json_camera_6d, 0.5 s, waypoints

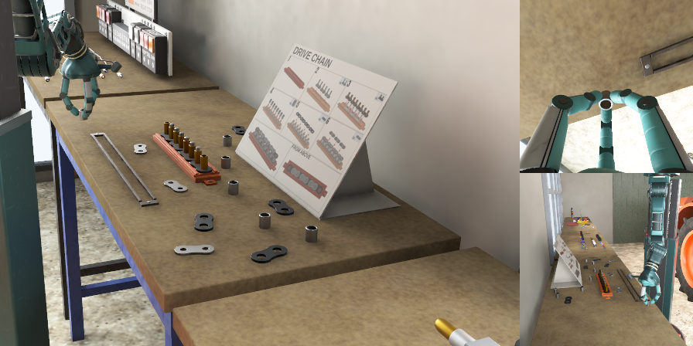R -469 -166 1814, -4 93 36, -46 30 -83, 17, tips 0 -17 152, 14 8 152, -16 9 152. Base. Camera 551, 4 -93 -35
{"arm": {"position": [-0.469, -0.166, 1.814], "rotation": [0.886, 0.196, -0.421, -0.463, 0.300, -0.834], "gripper": 0.017, "thumb": [0.000, -0.017, 0.152], "index": [0.014, 0.008, 0.152], "middle": [-0.016, 0.009, 0.152]}, "base": [0.000, 0.000, 0.000]}

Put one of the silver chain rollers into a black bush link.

{"arm": {"position": [-0.293, -0.179, 1.731], "rotation": [0.568, 0.309, -0.763, -0.823, 0.179, -0.540], "gripper": 0.002, "thumb": [0.000, -0.008, 0.148], "index": [0.002, 0.001, 0.146], "middle": [-0.005, 0.003, 0.146]}, "base": [0.000, 0.000, 0.000]}
